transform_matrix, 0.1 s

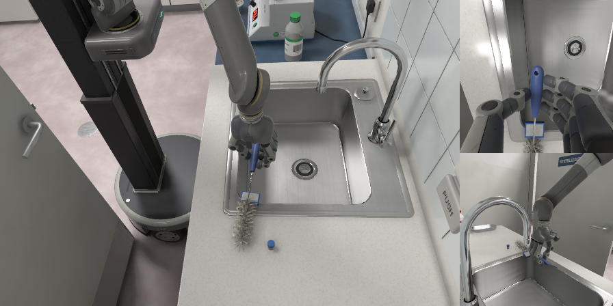R 493 -390 43, 1 4 -100, 99 -11 0, 19, tips 0 -21 175, 30 20 177, 0 21 177, -30 18 178. Camera 536 -997 864, -11 60 -80, 99 6 -10
matrix: 0.106 0.994 0.006 0.493 0.994 -0.106 0.035 -0.390 0.036 0.002 -0.999 0.043; gripper: 0.019; thumb: 0.000 -0.021 0.175; index: 0.030 0.020 0.177; middle: 0.000 0.021 0.177; ring: -0.030 0.018 0.178

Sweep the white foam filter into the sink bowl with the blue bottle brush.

matrix: 0.105 0.994 0.004 0.493 0.994 -0.105 0.035 -0.369 0.035 0.000 -0.999 0.044; gripper: 0.004; thumb: 0.000 -0.001 0.166; index: 0.030 0.007 0.173; middle: 0.000 0.014 0.175; ring: -0.030 0.005 0.173
